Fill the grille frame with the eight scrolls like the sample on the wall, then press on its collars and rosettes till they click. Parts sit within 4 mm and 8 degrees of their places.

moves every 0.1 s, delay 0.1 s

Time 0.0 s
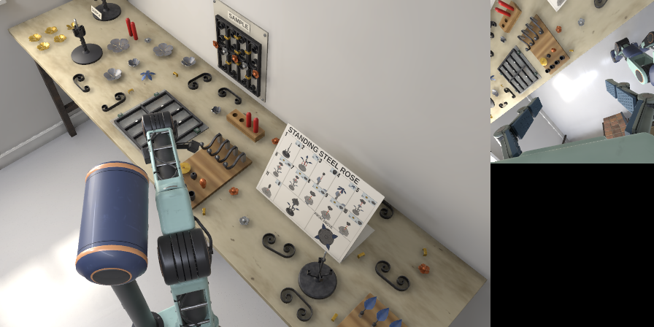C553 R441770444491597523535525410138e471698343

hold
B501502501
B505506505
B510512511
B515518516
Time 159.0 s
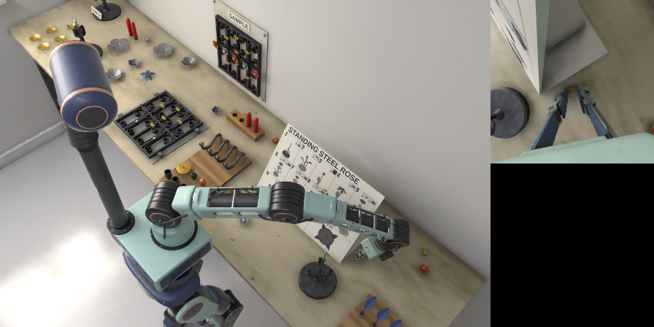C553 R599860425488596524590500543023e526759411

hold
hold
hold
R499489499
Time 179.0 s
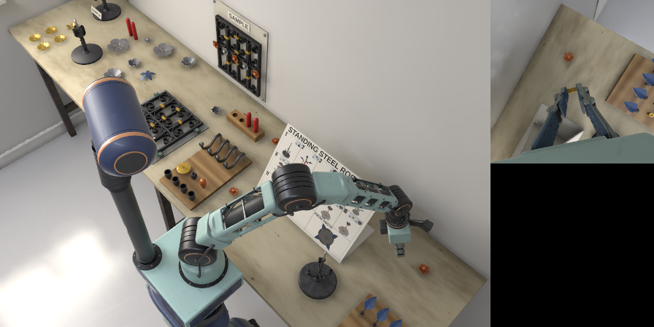C553 R617830415529596499497500400022e524718396

R437487509500494502500
R438489516500494502500
R439491520500494501500
R439494524500494501500
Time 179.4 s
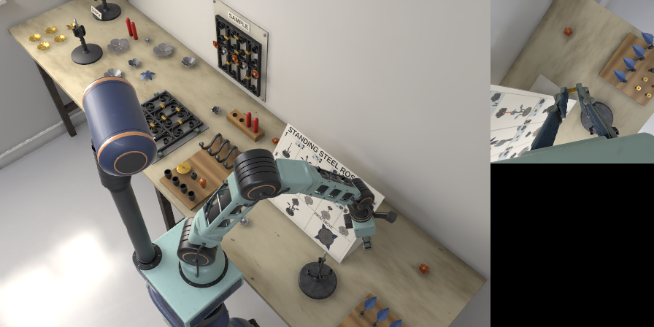C553 R590824419529596501505500400022e503705396

R441497528500494502500
R443499531500493502500
R445501534500493501500
R446502536500493501500
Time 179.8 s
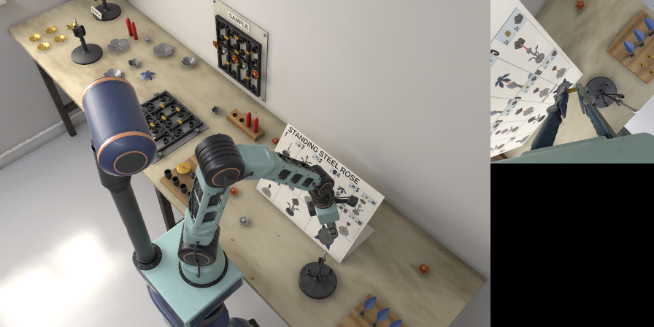C553 R561822432528596504515499401022e479698401

R446503538500493501500
R447504539501494501500
R447505540501493501500
R448505541501493502500
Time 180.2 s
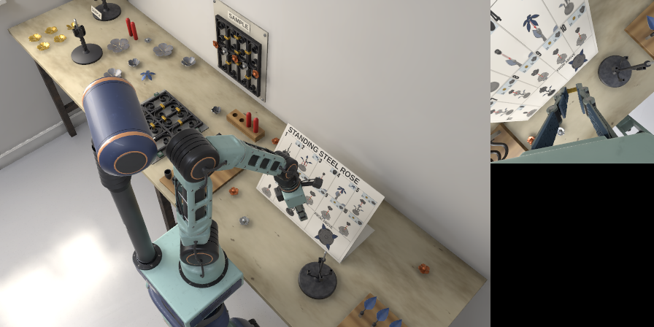C553 R541823446528596506523499403022e469697402

R448506542500493502500
R449506542500493501500
R449506542501493501500
R448506542501493502500
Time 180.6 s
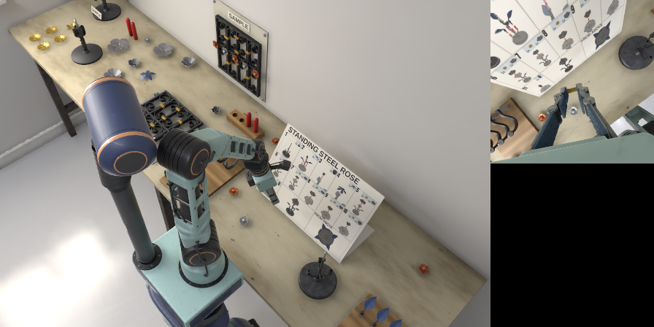C553 R516826465527596508534498406022e467698404

R448506542501493502500
R448506543501493501500e539506524
R447507543501493501500
R448507542501494501500
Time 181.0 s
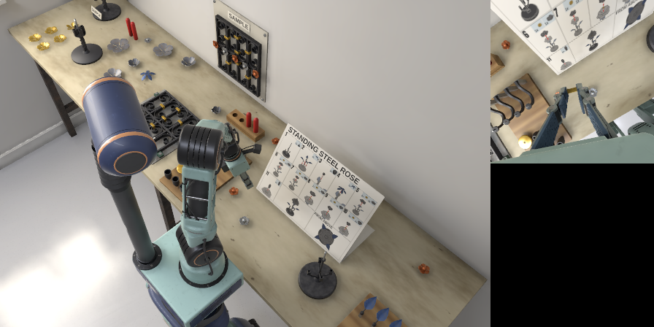C553 R497828480526596511542499409022e477699410

R448507541501494501500
R448507541500494501500
R450507540500494501500e507522549
R449507540501494501500e500524548
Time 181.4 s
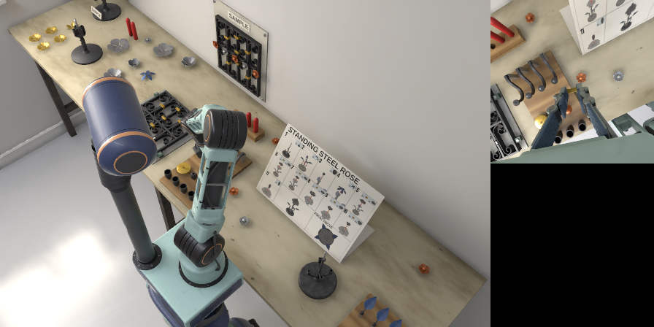C553 R471831500524596513551499414022e488708436

R449508540501494500500e492526547
R450508540501495500500e486527545
R450509540501495501500e481528542
R449510540501495501500e477530540
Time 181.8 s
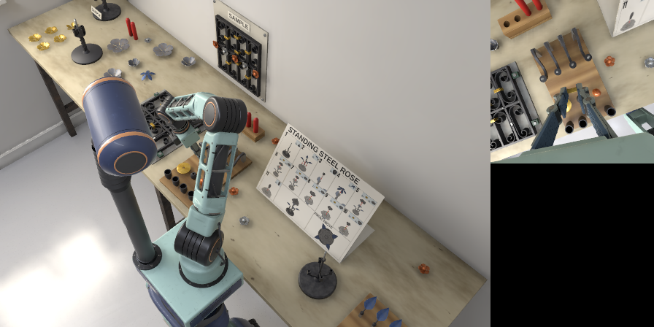C553 R452834515523596515557499418022e485718452

R450510540501495500500e473532537
R450511540501495500500e469534534
R450512540502496501500e465536530
R450514539502496501500e462539526
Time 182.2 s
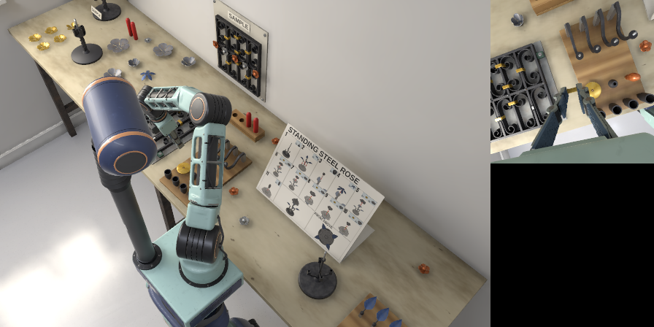C553 R428839535522596516563498422022e469737472

R451515539e459542523
R456518536501497500500e459543518
R462520531501497501500e461542513
R475520521e474532507
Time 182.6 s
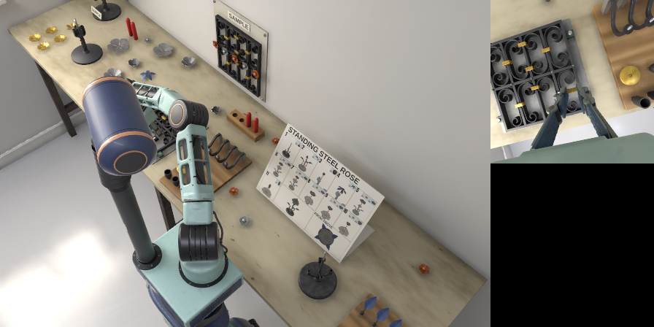C553 R409846549521596516565498424022e455751480

R488517511
R497510505
R500503502501499500500
hold
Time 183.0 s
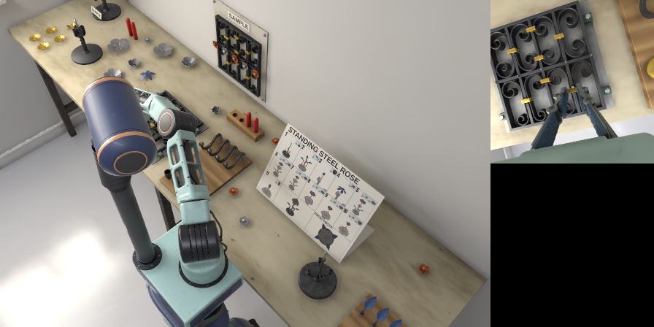C553 R402853555520596518567500425022e447762482

hold
hold
R502502500
R503505500
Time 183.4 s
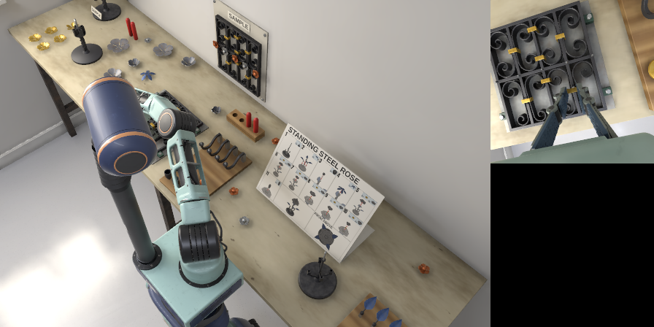C553 R402853555521596518567500426022e447761482

R502506500
R501506500
R500507500
R500509500
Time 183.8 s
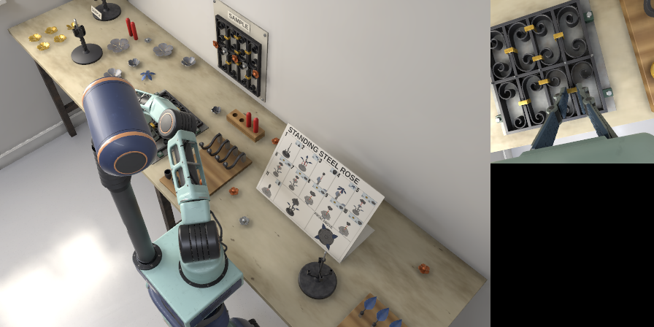C553 R403856555521596518567500426022e447762482

R500506501
hold
hold
R500501501500500500510
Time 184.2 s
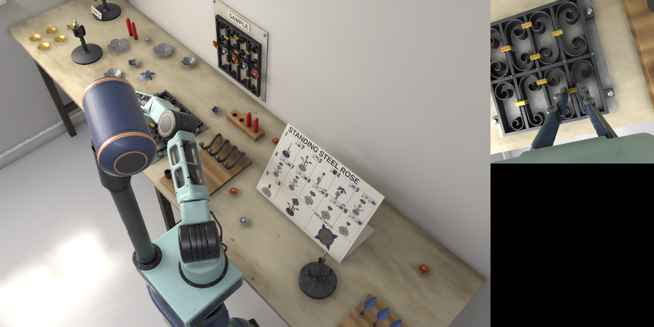C553 R403857555521596518567500426022e447763482

R500501501500500500507
hold
hold
hold
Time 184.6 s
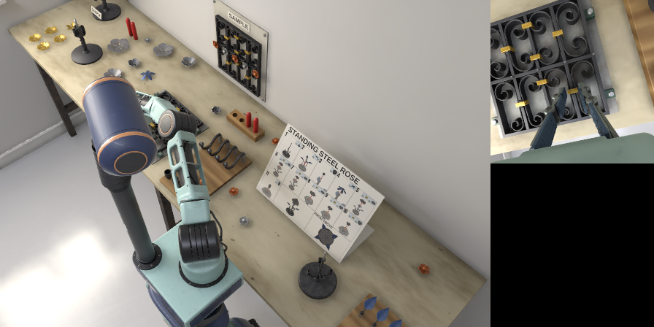C553 R403858555521596518567500426029e447764482

hold
R500495500
R500491500499500501500
R501493501495500506500
R503498502490500511483
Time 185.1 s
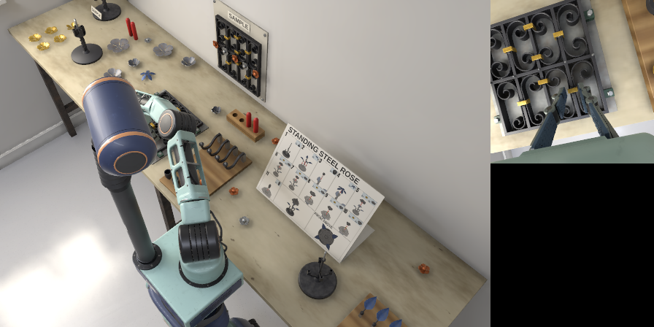C553 R403856555520596518567500426029e447763482

R504501503488501514500
R502502502488501513500
R501503501492500508500
R500505500
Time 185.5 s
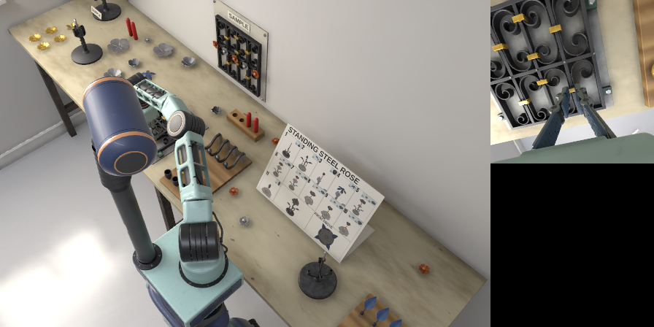C553 R404856556501600501567500425012e453770485

R499508500
R500513500
R500518500
R500523500500500500500
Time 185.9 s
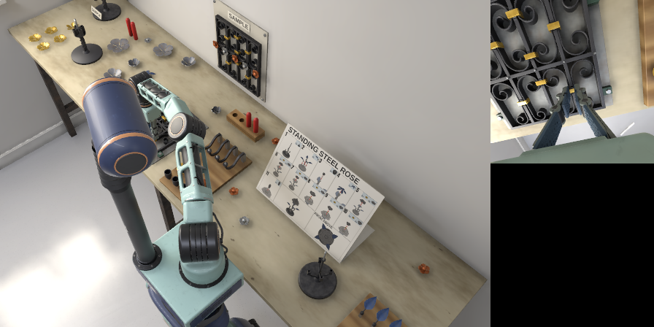C553 R404856556500600500567500426012e453771485

R500523500
hold
hold
R503502498500500500506e510494501
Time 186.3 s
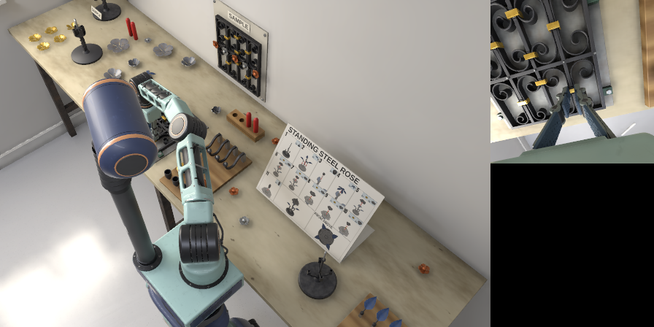C553 R404857556499600501567501426012e454771485

R509483494500500500536e522478497
R523471482501501500500e539461493
R536468471501502500500
R545477465500503500500
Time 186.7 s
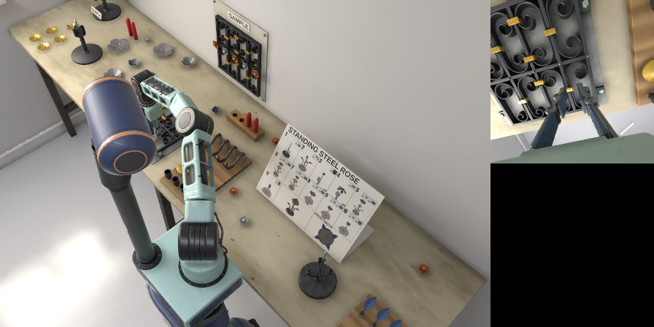C553 R411849550499600502566502425039e469756482

R547483464499503500500
R548485461499503500500e546462473
R550486460499504499500e544465469
R550488461499504499500e539468466
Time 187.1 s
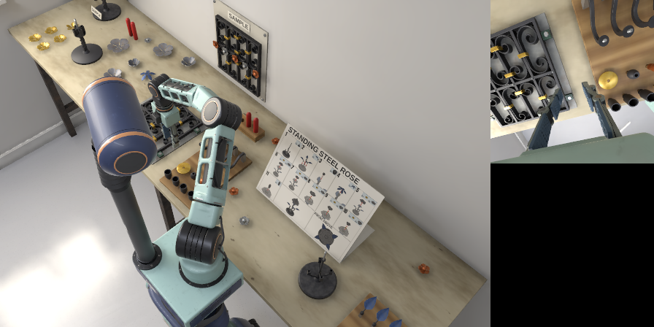C553 R428842537499600502563502423048e484742474

R549489461499504499500e534469463
R550490461499504499500e530471460
R549490461499505499500e526473458
R549491461499505499500e523474456
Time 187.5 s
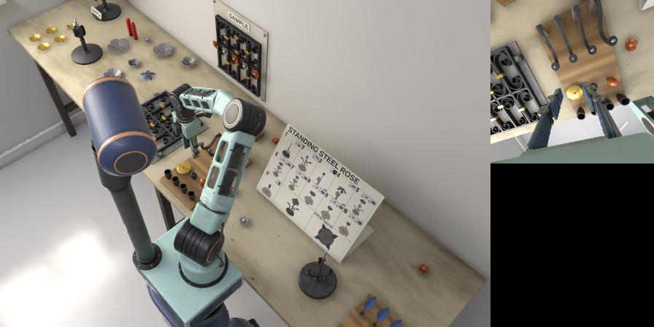C553 R450837519500600503558502419048e500728457

R550492461499505499500e519476454
R551492461500505499500e515477451
R550492460500505499500e511479450
R550493460499506498500e507481451
